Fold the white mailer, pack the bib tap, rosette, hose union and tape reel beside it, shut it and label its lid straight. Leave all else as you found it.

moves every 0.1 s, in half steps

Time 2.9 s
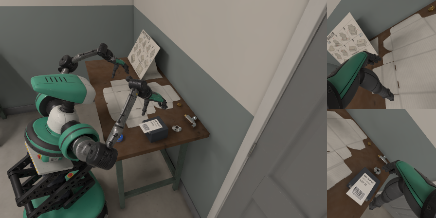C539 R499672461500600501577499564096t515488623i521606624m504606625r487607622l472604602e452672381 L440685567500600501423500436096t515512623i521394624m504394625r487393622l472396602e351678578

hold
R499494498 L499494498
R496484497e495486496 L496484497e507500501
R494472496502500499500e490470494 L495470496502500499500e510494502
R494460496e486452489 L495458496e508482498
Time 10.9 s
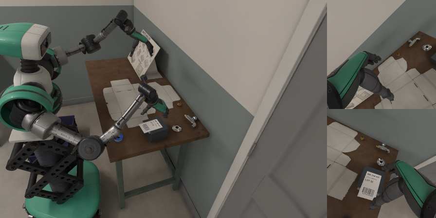C539 R500675460472594519590519538096t515488623i521606624m504606625r487607622l472604602e439672392 L478629531500600500404500473096t515512623i521394624m504394625r487393622l472396602e399633562

R482490597472478481500e523480576
R482490579473480482500e517478563
R483492563476484483500e512482554
R485492546481486485500e508486541
R491494531486490489500e504490529
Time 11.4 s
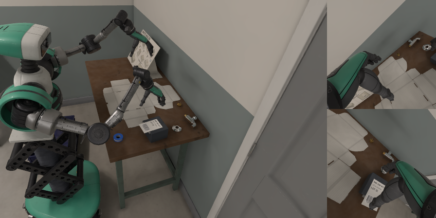C539 R497673476485599495586516548096t515488623i521606624m504606625r487607622l472604602e443667407 L478629531500600500404500473096t515512623i521394624m504394625r487393622l472396602e399633562

R495496516493494495500
hold
R500500500
hold
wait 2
L498502501
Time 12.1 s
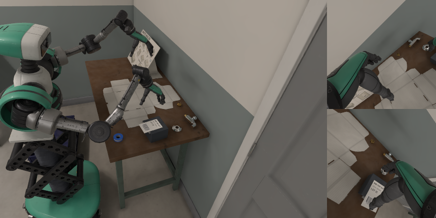C539 R497673478486599492586516549096t515488623i521606624m504606625r487607622l472604602e443667409 L478629531500600500404500473096t515512623i521394624m504394625r487393622l472396602e399633562

L500508504498502501500
L502518513496502502500
L505532522493504504500e495532512
L503546532491506505500e494546514
L501560542488506504500e489560519
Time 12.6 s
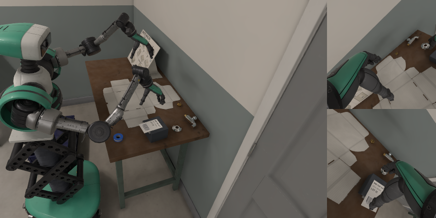C539 R497673478486599492586516549096t515488623i521606624m504606625r487607622l472604602e443667409 L479635534498600496403497476096t515512623i521394624m504394625r487393622l472396602e398638564

L499572550487506505500e481568523
L494584559487506505500e472572528
L488592569487504505500e465576527
L484600578488502504500e456580527
L474606585491502505500e448582525
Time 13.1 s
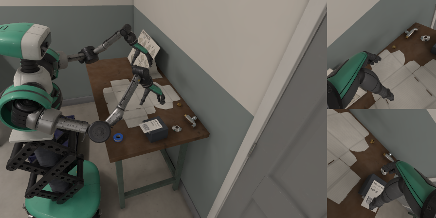C539 R497673478486599492586516549096t515488623i521606624m504606625r487607622l472604602e443666409 L477656550494599485402491480096t515512623i521394624m504394625r487393622l472396602e391657571

L463610591493500504500e439578525
L454606594495498503500e430572522
L445602594497498504500e425564521
L438598593502498504500e423554517
L434590590506496504500e422546515
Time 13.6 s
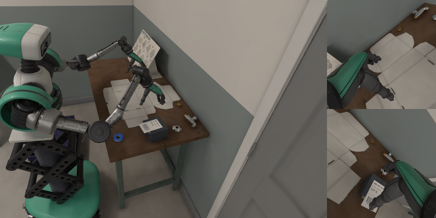C539 R497673478486599492586516549096t515488623i521606624m504606625r487607622l472604602e443667409 L465683573491598482403488480096t515512623i521394624m504394625r487393622l472396602e373675576

L431578585509496504500e423534512
L430568579510498506500e429526510
L433556571512498505500e435516509
L438546563513500507500e441510508
L446534552512500505500e452504507
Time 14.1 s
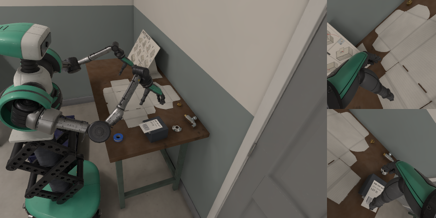C539 R497673478486599492586516549096t515488623i521606624m504606625r487607622l472604602e443667409 L448699593488599490404486477096t515512623i521394624m504394625r487393622l472396602e355681579

L456524541509500504500e460502505
L465518529509500504500e471500504
L478512518
L489504510
hold
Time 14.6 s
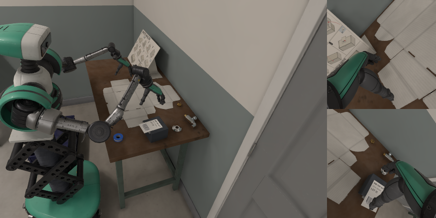C539 R497673478486599492586516549096t515488623i521606624m504606625r487607622l472604602e443667409 L441703600485599496404484476096t515512623i521394624m504394625r487393622l472396602e348681580

hold
hold
R486528516 L499500498503502501500
R473556534
R462576544
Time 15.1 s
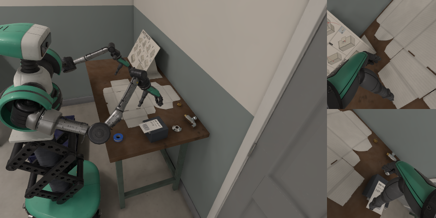C539 R494680482486599492586516549096t515488623i521606624m504606625r487607622l472604602e442670410 L441703600485599497404484477096t515512623i521394624m504394625r487393622l472396602e348681580

R465572545 L500498500
R464574543
R466572542
R464574543
R466568542499500498500
